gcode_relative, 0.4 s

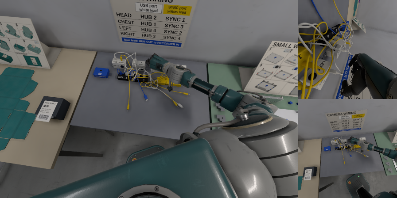R 606 -232 126, 82 -33 -46, 40 92 6, 30, tips 15 15 109, 16 78 110, 6 43 74, -10 40 66, -21 39 59. Base. Head -18 65. Camera 110 -23 741, 39 -13 -91, -31 -95 0

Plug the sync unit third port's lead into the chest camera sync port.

G91 G1 X-23.0 Y11.3 Z21.7 A3.8 B2.9 C5.3 S10.7
M100 (thumb) 1.1 9.7 0.6
M100 (index) 1.2 -7.9 0.3
